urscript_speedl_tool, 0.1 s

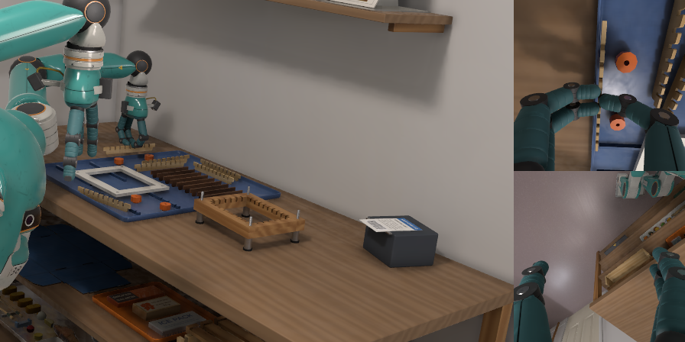R -244 368 1310, 0 100 0, -3 0 100, 126, tips 0 -75 146, 12 74 147, -12 74 147. L -282 599 2309, 0 100 0, 67 0 -74, 0, tips 0 8 129, 12 -7 130, -12 -7 130. Base. Camera 637, 3 26 96, 99 -11 0

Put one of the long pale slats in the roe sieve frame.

speedl(in_tool([0.000, 0.000, 0.000, 0.00, 0.00, 0.00]), a=5) # right
rq_move(0) # right
set_thumb([0.000, 0.000, 0.000]) # right
set_index([0.000, 0.000, 0.000]) # right
set_middle([0.000, 0.000, 0.000]) # right
speedl(in_tool([-0.026, 0.116, -0.067, -0.01, 0.01, -0.30]), a=5) # left
rq_move(255) # left
set_thumb([0.000, 0.000, 0.000]) # left
set_index([0.000, 0.000, 0.000]) # left
set_middle([0.000, 0.000, 0.000]) # left
set_base([0.000, 0.000, 0.00])
